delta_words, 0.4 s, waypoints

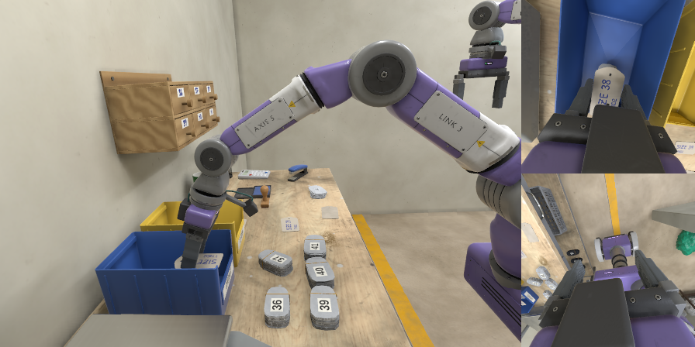R 596 105 856, 0 100 0, 100 0 -9, 94. L -163 333 546, -34 94 3, 9 0 100, 53. Camera 1320, -2 29 96, 100 7 0

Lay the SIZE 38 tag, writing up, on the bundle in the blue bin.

R right 0 L left 9 down 52 away 1 tipaway 0 close 4
